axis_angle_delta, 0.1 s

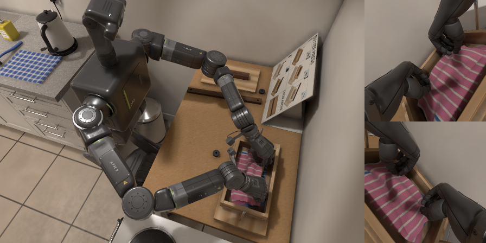R 616 -175 69, 1 0 -100, 94 34 1, 4, tips 15 38 124, 21 57 125, 4 57 125, -13 54 122, -27 55 109. L 620 -43 70, 10 -5 -99, -90 42 -11, 3, tips 16 -39 124, 21 -56 125, 4 -57 125, -13 -52 122, -27 -54 109. Base. Camera 533 -576 1045, -24 53 -81, 94 33 -6

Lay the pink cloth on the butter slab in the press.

right position: -0.1 0.0 -0.1; rotation: -0.43 0.84 0.33 0.1; gripper: 0.6; thumb: 0.0 -0.1 0.0; index: 0.0 0.1 0.0; middle: 0.0 0.0 0.0; ring: 0.0 0.0 0.0; little: 0.0 0.0 0.0
left position: -0.5 0.0 0.0; rotation: -0.44 -0.90 0.04 7.7; gripper: 0.4; thumb: -0.1 0.2 0.1; index: 0.0 -0.1 0.0; middle: 0.0 0.0 0.0; ring: 0.0 0.0 0.0; little: 0.0 0.0 0.0
base: 0.0 0.0 0.0
